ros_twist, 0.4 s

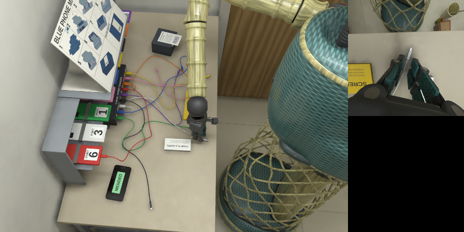R 411 171 33, -10 -1 -99, -6 100 0, 19. Base. Camera 182 882 1396, 24 -47 -85, -89 -45 0

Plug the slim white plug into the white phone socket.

twist: {linear: {x: 0.000, y: 0.001, z: -0.023}, angular: {x: 0.00, y: 0.00, z: 0.00}}
gripper: {position: 0.019}
cmd_vel: {linear: {x: 0.000, y: 0.000}, angular: {z: 0.000}}
